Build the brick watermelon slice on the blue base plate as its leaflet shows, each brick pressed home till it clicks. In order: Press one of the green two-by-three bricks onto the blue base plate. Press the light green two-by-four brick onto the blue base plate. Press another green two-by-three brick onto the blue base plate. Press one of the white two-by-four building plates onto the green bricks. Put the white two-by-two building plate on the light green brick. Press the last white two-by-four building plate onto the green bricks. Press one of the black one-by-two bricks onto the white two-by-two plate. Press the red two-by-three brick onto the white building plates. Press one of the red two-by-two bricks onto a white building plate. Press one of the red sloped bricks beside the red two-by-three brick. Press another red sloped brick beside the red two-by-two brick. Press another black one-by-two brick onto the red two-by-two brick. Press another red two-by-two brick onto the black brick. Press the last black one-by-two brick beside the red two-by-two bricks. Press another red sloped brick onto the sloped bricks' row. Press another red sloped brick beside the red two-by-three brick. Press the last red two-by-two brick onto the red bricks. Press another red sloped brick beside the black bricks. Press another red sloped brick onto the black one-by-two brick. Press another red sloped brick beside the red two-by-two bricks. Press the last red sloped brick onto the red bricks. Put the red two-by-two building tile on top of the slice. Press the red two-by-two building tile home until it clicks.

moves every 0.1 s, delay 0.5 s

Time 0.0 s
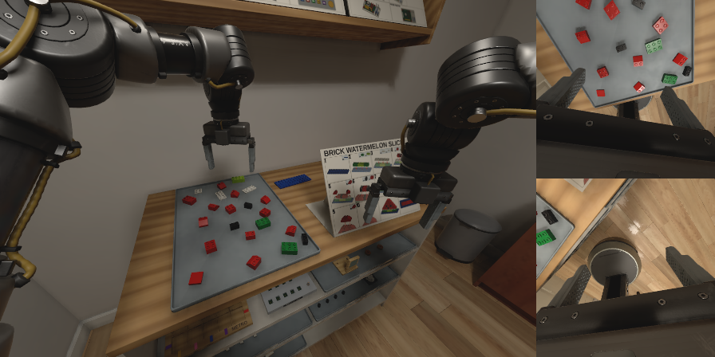C530 R573574328500600500599500486110e613499280 L474561368500600500599500486110e443494311 E508530

hold
R500498500 L500498500
R500495500e500495500 L500495500e500495500
R500490500e500490500 L500490500e499489500
R500485499e500484501 L500485500e499484501
R500481499e500481500 L500480499e500481501
R500476500e499478499 L500476499e502479499
R500473500e498477499 L500474500e504477498
R499475500e499477499 L500475500e503477498
R500478500e500478500 L500477500e501478500
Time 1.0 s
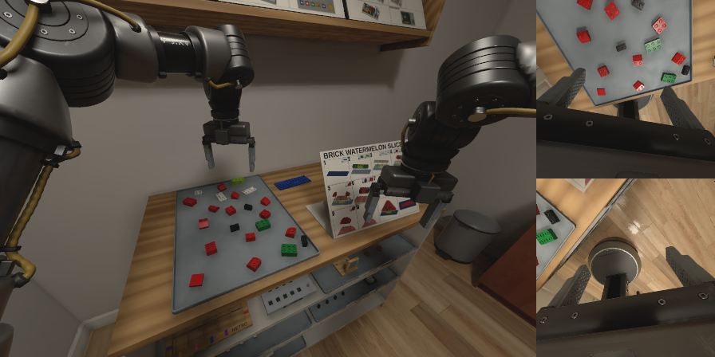C530 R573574328500600500599500486110e613499280 L474561368500600500599500486110e443494311 E508530

R500479500e500479500 L500479500e499479500
R500479500e500479500 L500480500e499479500
R500478500e500479500 L499478500e500479500
R500479499e500479500 L499479500e500479500
R500479499e500479500 L500479500e500479500
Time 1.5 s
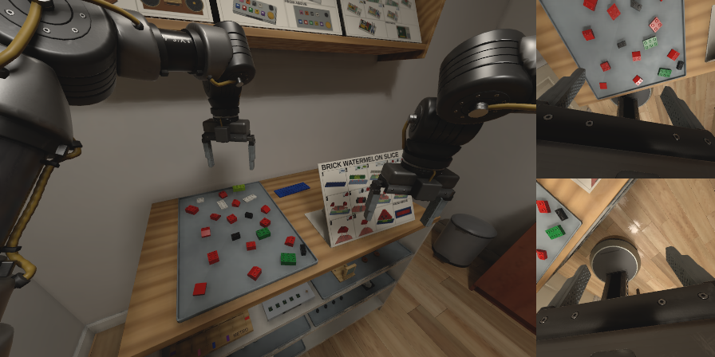C530 R573573328500600500599500486110e613498280 L474559368500600500599500486110e445494311 E508530

R500478500e500478500 L500478500e500479500
R500479500e500479500 L500479500e499479500
R500480500e500480500 L500480499e500480500
R500480500e500480500 L500480500e500480500
R500480500e500480500 L500480500e500479500
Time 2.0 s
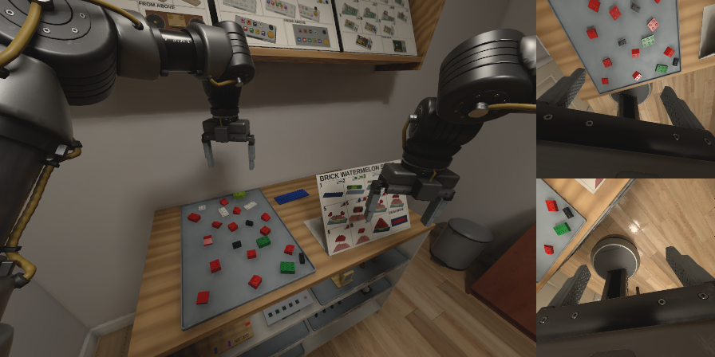C530 R573573328500600500599500486110e613498280 L474559368500600500599500486110e445494311 E508530

R500480500e500480500 L500480500e500479500
R500480500e500480500 L500479500e499480500
R500480500e500480500 L500480500e500480501
R500480500e500480500 L500480500e499480501
R499478500e500479500 L500479499e500479500
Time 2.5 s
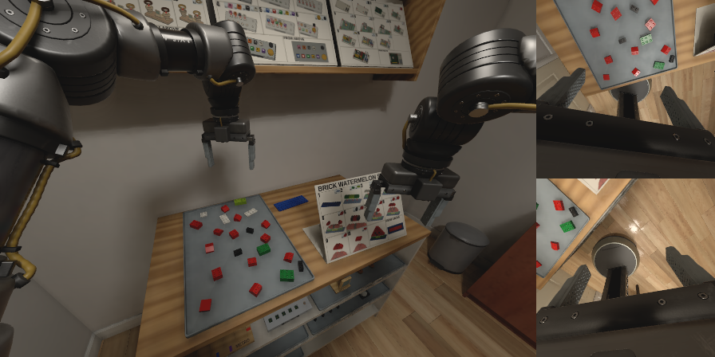C530 R573573328500600500599500486110e613498280 L474559368500600500599500486110e444494311 E508530

R500479499e500479500 L500479499e500479500
R500481499e501480500 L500481500e499480501
R500485500e502482502 L500484500e496481502
R500490500e501487502 L500490500e496486502
R500495500 L500495500e498493501
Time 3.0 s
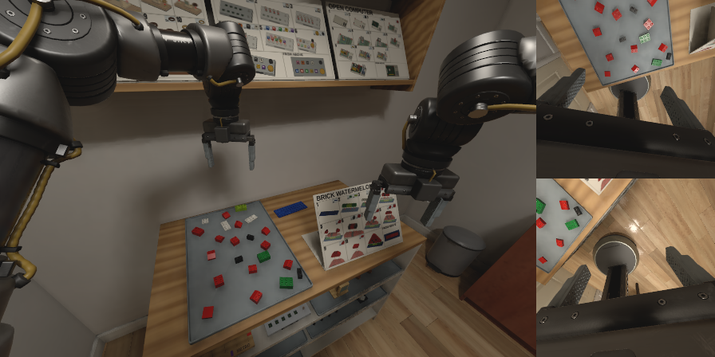C530 R573573328500600500599500486110e613498280 L474559368500600500599500486110e444494311 E508530

hold
hold
L500499500
hold
hold
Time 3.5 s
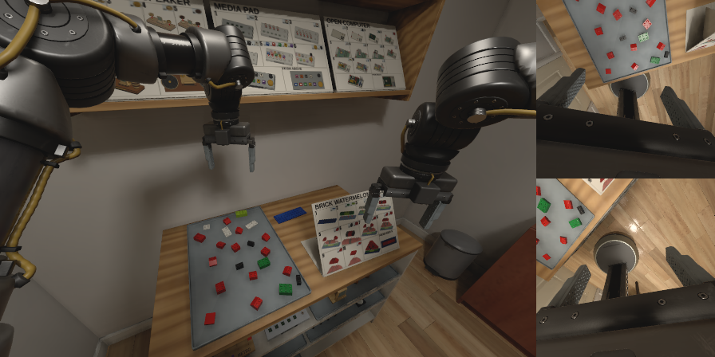C530 R573575328500600500599500486110e613499280 L474561368500600500599500486110e443495312 E508530

E490502
E466506
E434512
E401518
E376523
E361525
E360525
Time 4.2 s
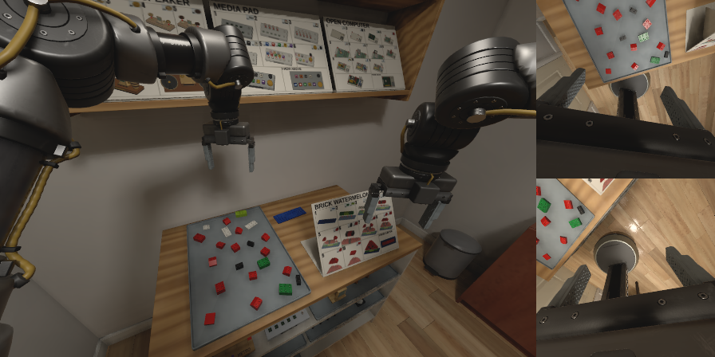C530 R571575329500600500599500488110e612499283 L471561368500600500599500488110e441494310 E507530

E370523
E392520
E425514
hold
hold
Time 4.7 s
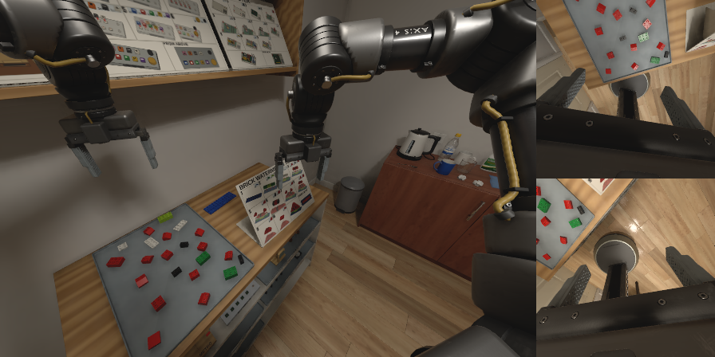C536 R503572352500600500589500545110e564497336 L399559328500600500589500545110e407492264 E473536

hold
hold
hold
hold
hold
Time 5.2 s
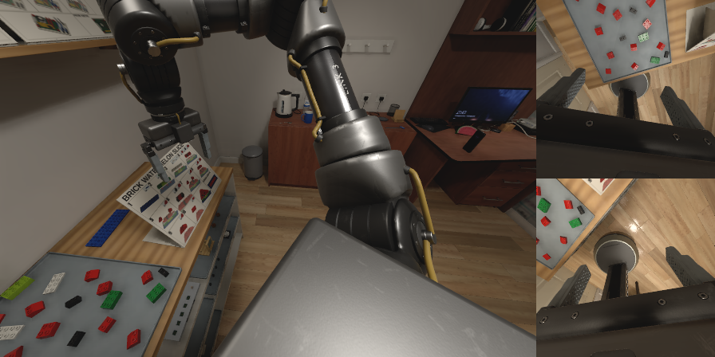C541 R448571340500600500559500581110e508495353 L366557272500600500559500581110e401490218 E446541

B500500498
B500500493
B500500485
B500500476
B500500467
L502500502 B500500459
R502500501 B500500451
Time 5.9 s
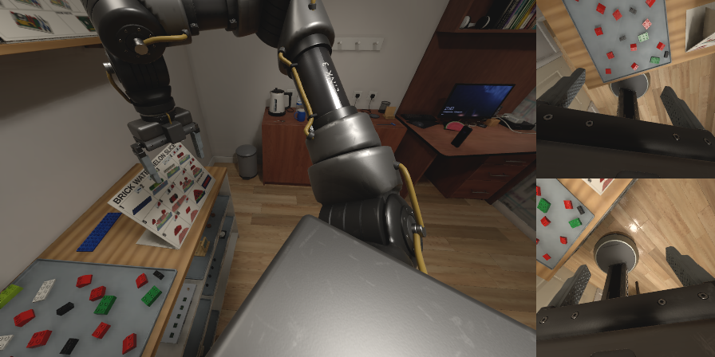C541 R446571339500600500558500582110e507495354 L365557270500600500558500582110e402490217 E446541

B500500445
L501499501 B500500439
B500500433
B500500429
B500500425
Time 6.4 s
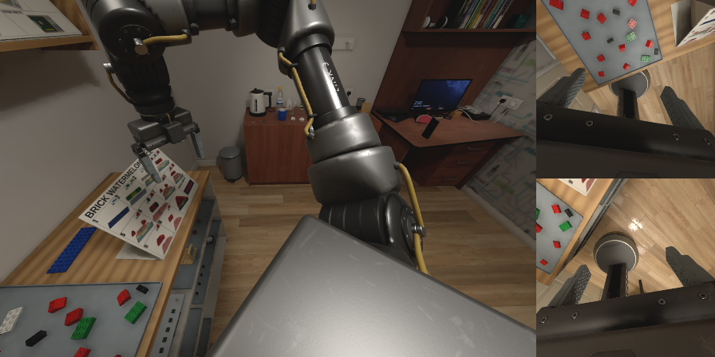C541 R447571339500600500558500582110e507495354 L366557270500600500558500582110e402491217 E446541

R501499500 B500500421
B500500419
B500500420
R501500500 B500500420
B500500420
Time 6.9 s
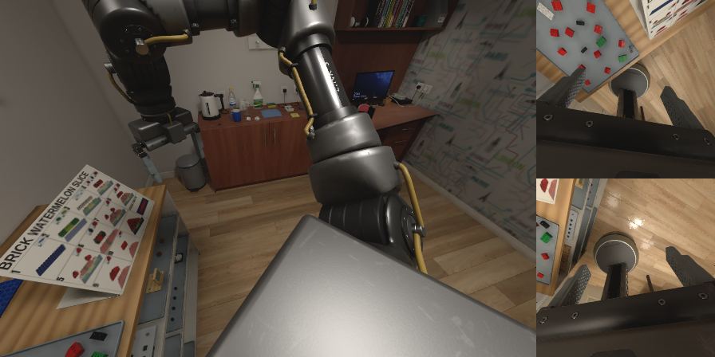C541 R447571339500600500558500582110e508495354 L366557271500600500558500582110e402491217 E446541

B500500422
B500500424
B500500426
B500500431
B500500438
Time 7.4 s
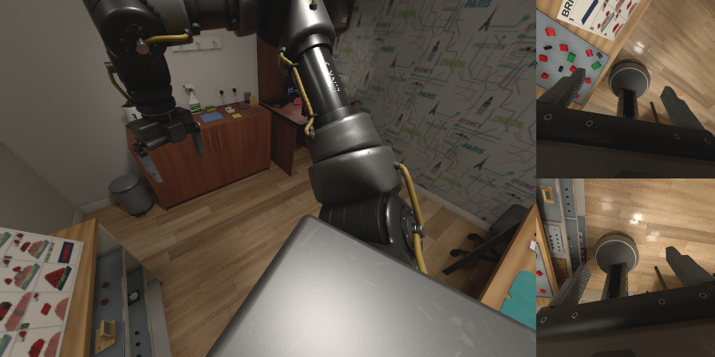C541 R447571340500600500558500582110e508495354 L366557271500600500558500582110e402491217 E446541

B500500442
R499499498 B500500450
B500500457
B500500465
R499500499 L499500498 B500500473
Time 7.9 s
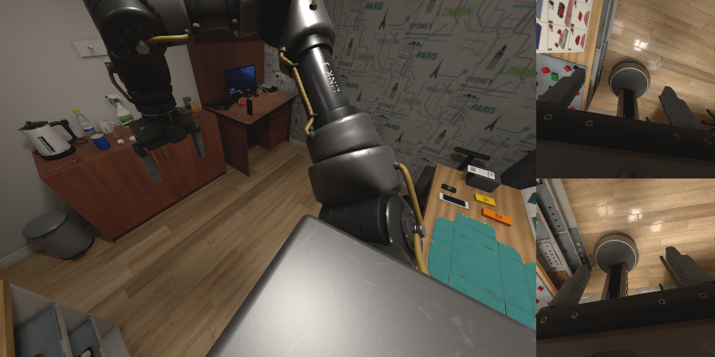C541 R447571340500600500558500582110e508495353 L366557271500600500558500582110e402491217 E446541

B500500481
B500500490
L499500498 B503500496
R499500499 B511500500
B524500501
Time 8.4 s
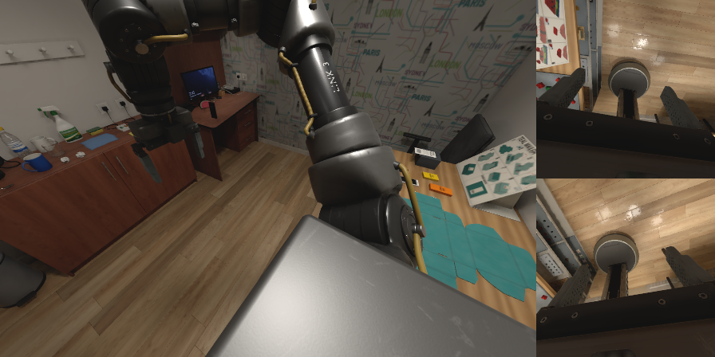C541 R447570339500600500558500582110e507495353 L366557270500600500558500582110e402491217 E446541

B537500501
B547500500
B554500500
B558500500
B559500500
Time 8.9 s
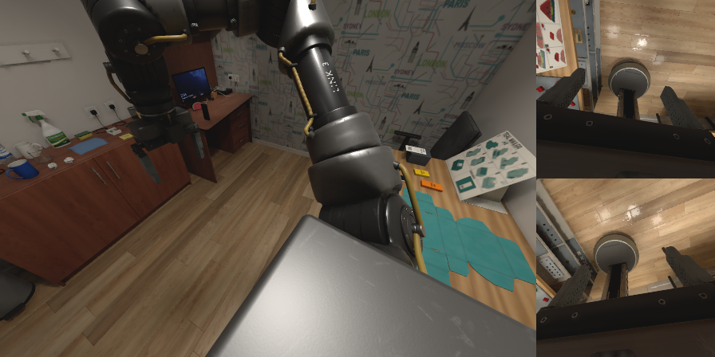C541 R446570340499600500558500582110e505495355 L365556270500600500558500582110e400491218 E446541

B556500500
B552500500
B543500500
B531500500
B518500500
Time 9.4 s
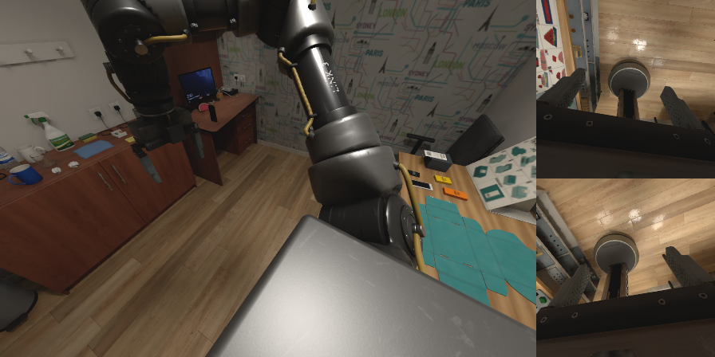C541 R447571339500600500558500582110e508495353 L366557270500600500558500582110e402490216 E446541

B506500501
B501500504
B500500508
B500500513
B501500519
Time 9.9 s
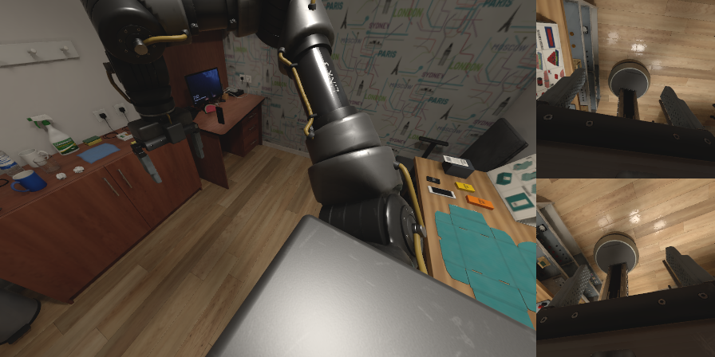C542 R447571339501600499558500582110e509495352 L366558270501600499558500582110e403490215 E446541

B502500524
R499500499 L499500499 B503500528
L501499497 B503500532
B503500536
R500499499 B503500542
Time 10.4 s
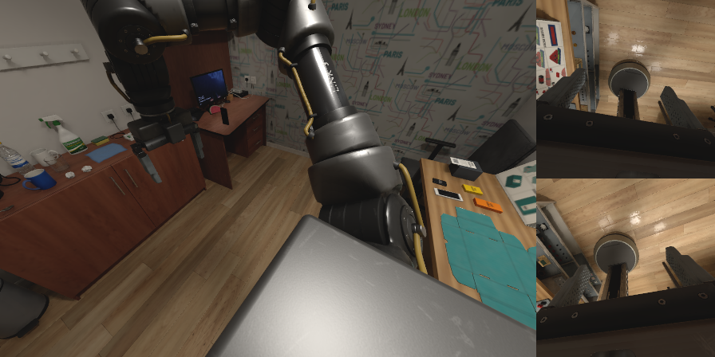C541 R446571339500600500558500582110e507495353 L365557270500600500558500582110e401490216 E446541

B503500546
R498500500 B504500550
R499500499 B505500553
B505500557
B505500562
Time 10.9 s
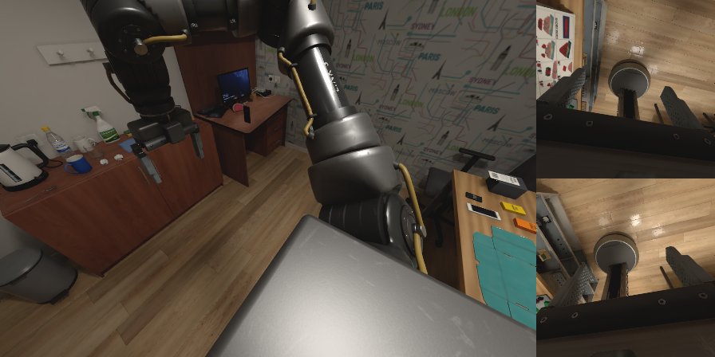C541 R446570339500600500558500582110e507495354 L365557270500600500558500582110e401490216 E446541

L500500498 B505500564
B505500567
B506501571
R499500499 B506501572
B506501575
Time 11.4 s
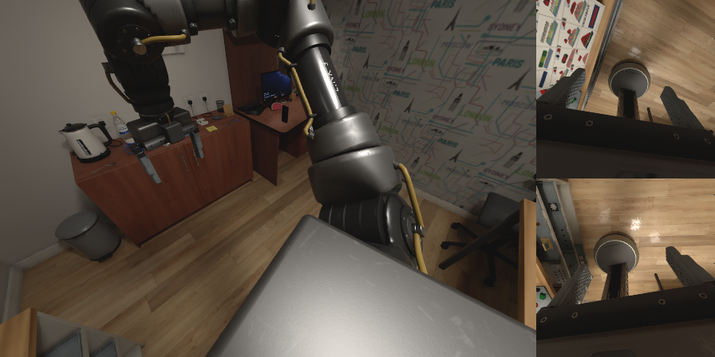C541 R446571339500600500558500582110e507495353 L365557270500600500558500582110e401490216 E446541

B507501578
B507501579
R500499499 B507501581
B507501583
B507501584
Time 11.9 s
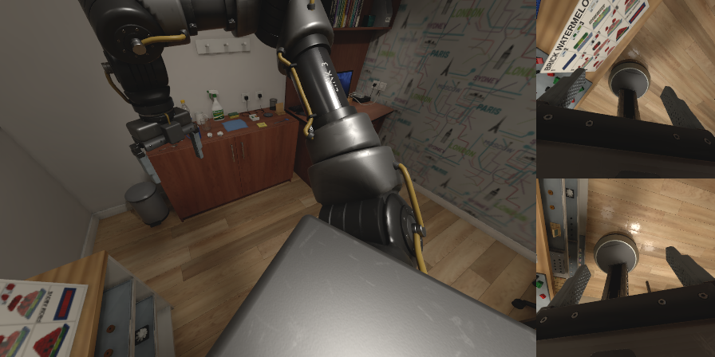C541 R446571339500600500558500582110e507495353 L365557270500600500558500582110e401490216 E446541

B507501583
B507501586
L500499499 B507501585
B507501585
B507501586
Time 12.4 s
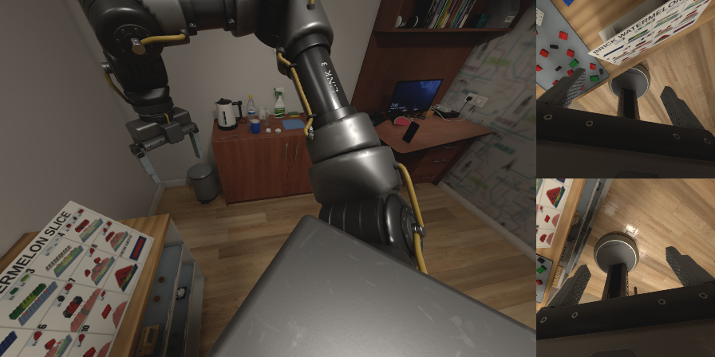C541 R446571339500600500558500582110e507495353 L365557270500600500558500582110e401490216 E446541

B506501585
B506501584
B507501584
B507501580
B507501581
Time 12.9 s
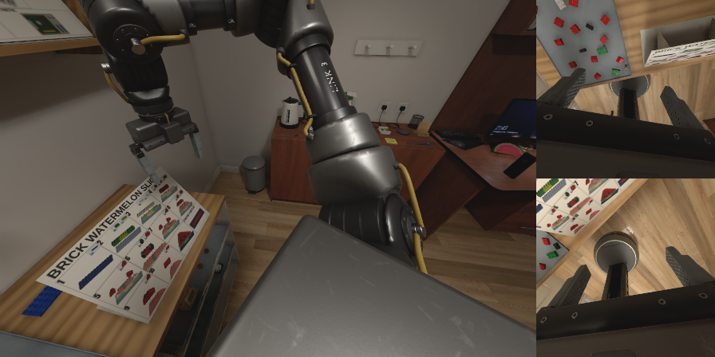C541 R446571339500600500558500582110e507495353 L365557269500600500558500582110e401490216 E446541

B506501578
B506501575
B506501573
B505501571
L501500500 B505501567
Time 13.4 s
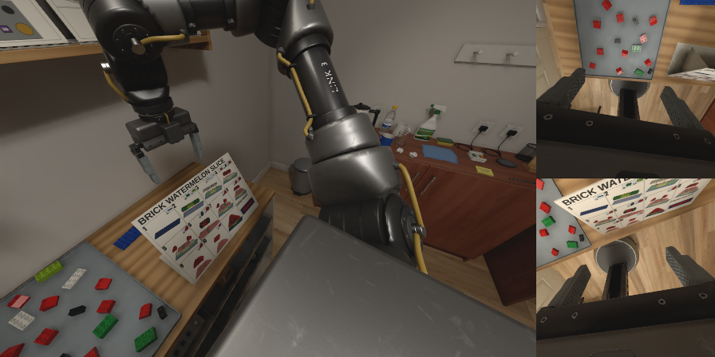C541 R446571339500600500558500582110e507495353 L365557269500600500558500582110e401490216 E446541

B505501564
B505501563
R501500500 B504501557
B504501554
B504501551
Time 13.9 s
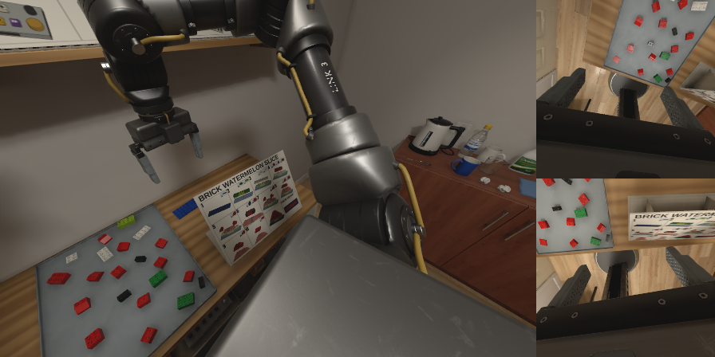C541 R446571339500600500558500582110e507495353 L365557270500600500558500582110e402490216 E446541

B504501545
L501500501 B503501542
B502501537
B502501533
L501499500 B502501530
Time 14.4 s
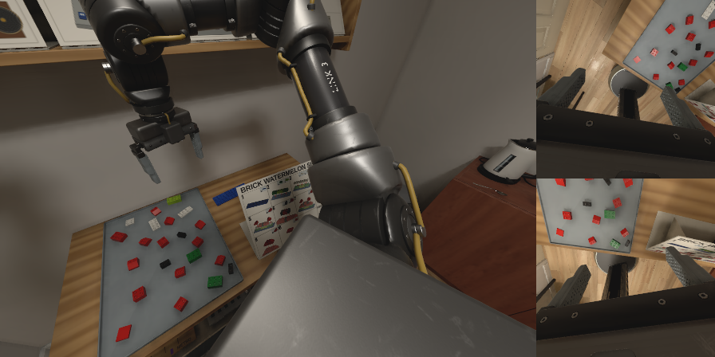C541 R446571339500600500558500582110e507495353 L365557270500600500558500582110e401490216 E446541

R501500500 B502501524
B502501519
R501500501 B501501514
L501500502 B500501510
hold
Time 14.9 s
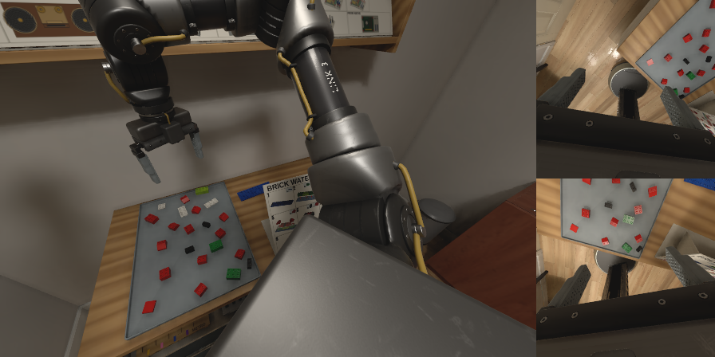C541 R446571339500600500558500582110e507495353 L365557270500600500558500582110e401490216 E446541

hold
hold
R500500500
hold
hold
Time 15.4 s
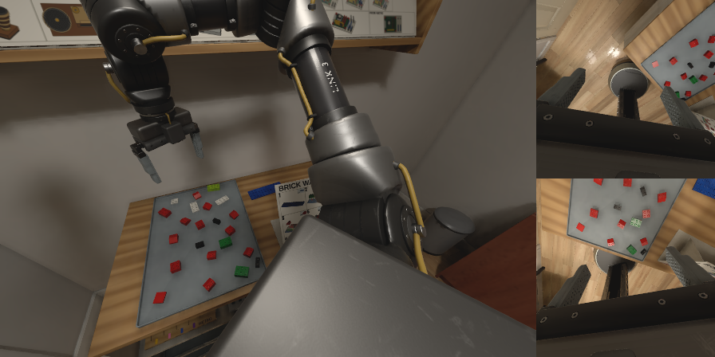C541 R446571339500600500558500582110e507495353 L365557270500600500558500582110e402491217 E446541

hold
R501500499500498500500 B500500500
R502500499500495500500e503494496
R504502497500487500500e506491494
R506504495500478500460e507494497
R509510493500469500460e507500502
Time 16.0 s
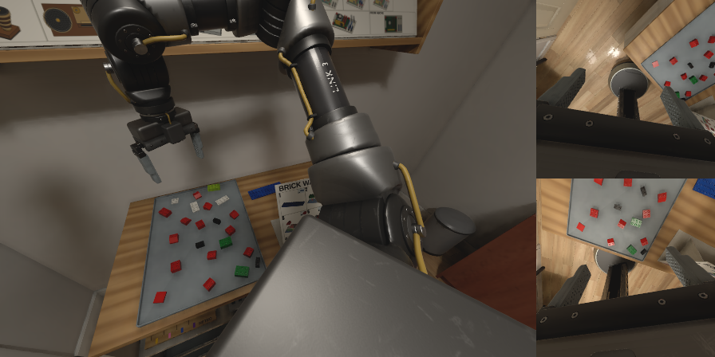C541 R446571339500600500558500582110e507495354 L365557270500600500558500582110e402491217 E446541

R511517492500463500460e506504506
R512525492500460500460e504508509
R512531492500459500465e501511510
R512537491500459500500e498514512
R512540491500459500500e494517512
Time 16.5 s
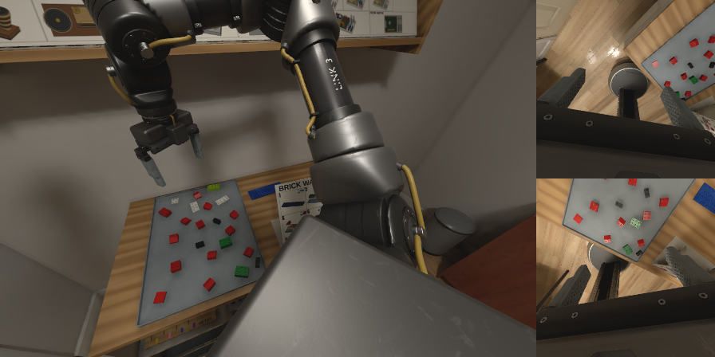C541 R448572338500600500536500593103e510493353 L365557270500600500558500582110e402491217 E446541

R512545491500459500500e490521513
R512548491500459500500e486524513
R512550491499459500500e483527512
R513552491500459500500
R513554491500459500500
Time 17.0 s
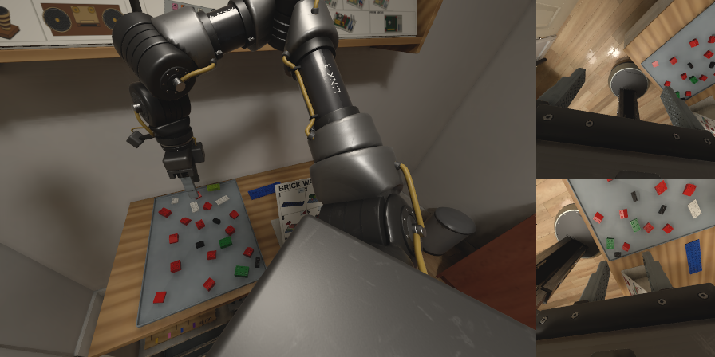C541 R455588333500600500462500593046e509499358 L365557270500600500558500582110e402491217 E446541

R512553491500459500500
R512553491500458500500e481551513
R512551491500459500500
R512550491500459501500
R512547492500459501500e490551506
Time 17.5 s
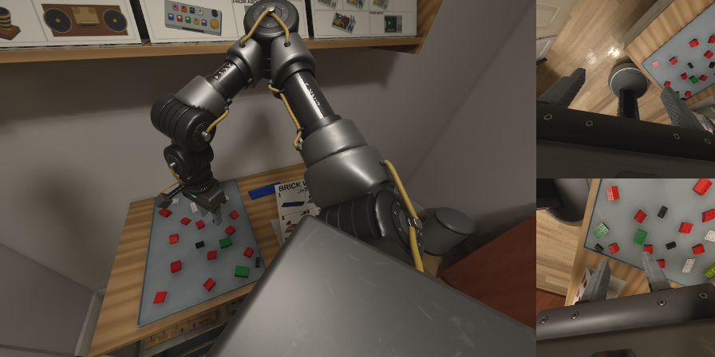C541 R461615328500600500408500540046e499515364 L365557270500600500558500582110e401491217 E446541

R512542492500459500500e495549506
R512538491500459500500e495544502
R512533491500459501500e496535500 Le500501501
R512527491500460501500
R511520492500463500500
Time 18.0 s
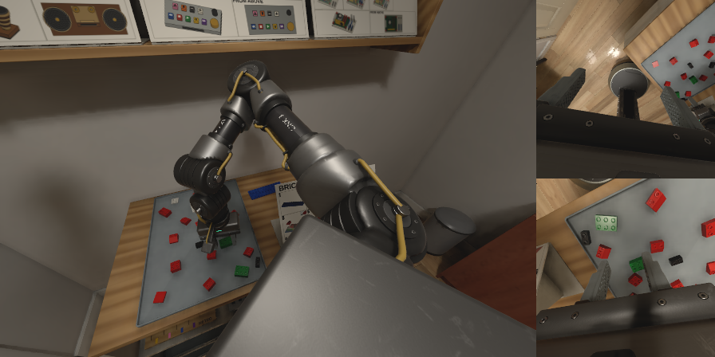C541 R468643324500600500406500465046e490542369 L365557270500600500558500582110e402490217 E446541

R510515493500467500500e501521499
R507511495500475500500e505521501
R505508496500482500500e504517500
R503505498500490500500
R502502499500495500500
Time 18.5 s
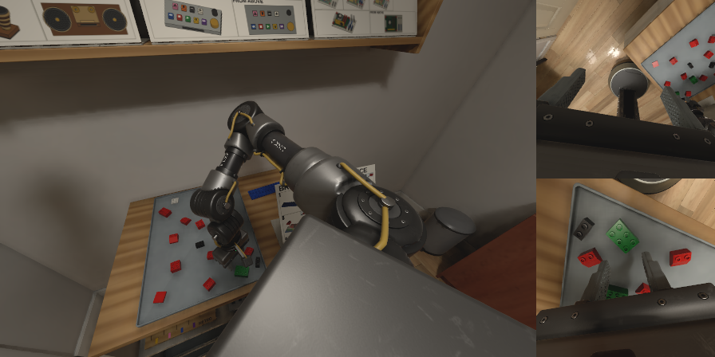C541 R474661319500600500455500411046e488560369 L365557270500600500558500582110e402491217 E446541

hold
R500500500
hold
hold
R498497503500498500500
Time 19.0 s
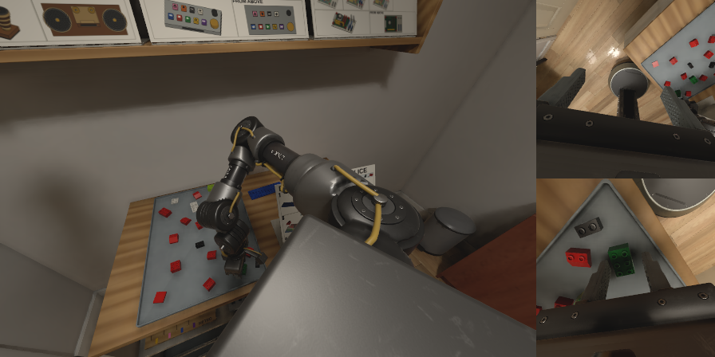C541 R477666317501600500490500401046e489567369 L365557270500600500558500582110e401491217 E446541

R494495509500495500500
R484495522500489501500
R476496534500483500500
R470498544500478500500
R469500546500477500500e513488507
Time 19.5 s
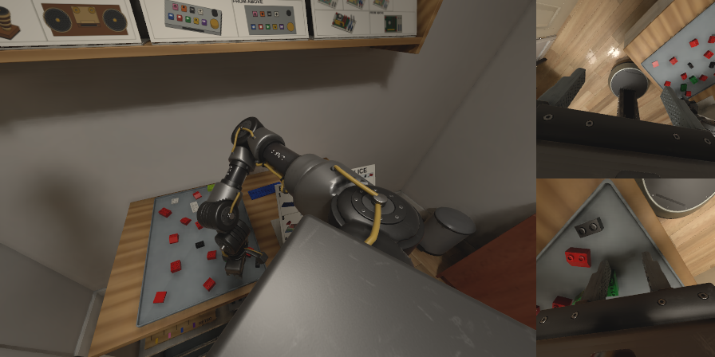C541 R477666317500600500491500400046e490567369 L365557270500600500558500582110e401491217 E446541

R473503539500480500500e505491503
R479504529500485501500
R488504517500491500500
R495503509500495500500
R498502503
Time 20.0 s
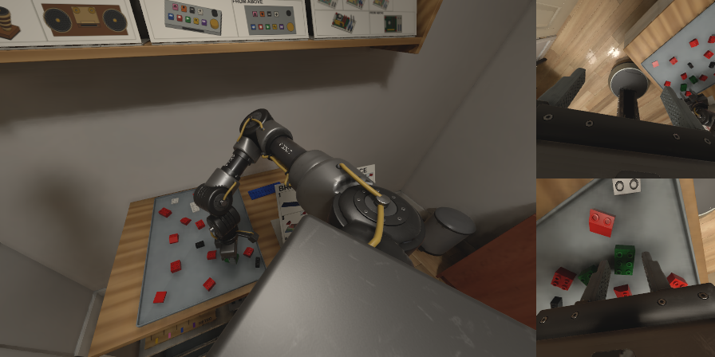C541 R466664333500600500519500402046e498561374 L365557270500600500558500582110e401491217 E446541

hold
hold
hold
hold
R500504500
